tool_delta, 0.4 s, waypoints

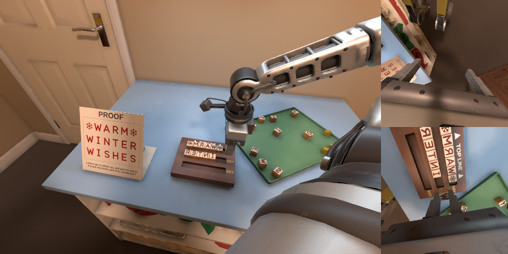R 118 395 332, 0 100 0, 16 0 99, 21. L -298 196 -5, 0 100 0, -79 0 -61, 110. Base. Head -37 43. Camera 473, 0 68 73, 100 0 0

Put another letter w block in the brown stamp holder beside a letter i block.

R524490506501500504491 L501501500500500500500 B500500500
